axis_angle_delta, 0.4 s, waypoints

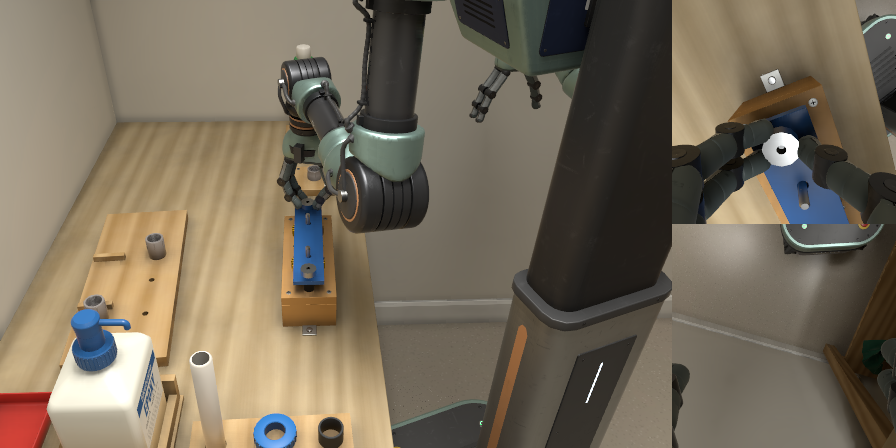R 395 -212 187, 0 0 -100, 0 100 0, 126, tips 0 -75 146, 12 74 147, -12 74 147. L 320 263 116, 0 0 -100, -70 -72 0, 15, tips 0 17 145, 12 -15 146, -12 -16 146. Base. Camera -568 579 751, 74 -31 -59, -38 -93 1

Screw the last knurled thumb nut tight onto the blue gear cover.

right position: 0.0 0.0 0.0; rotation: -0.89 0.46 0.03 0.1; index: 0.0 0.0 0.0; middle: 0.0 0.0 0.0
left position: 0.0 0.2 0.0; rotation: 0.00 -0.01 -1.00 54.4; gripper: 0.1; thumb: 0.0 -1.1 -0.4; index: 0.0 0.7 -0.2; middle: 0.0 0.6 -0.2
base: 0.0 0.0 0.0
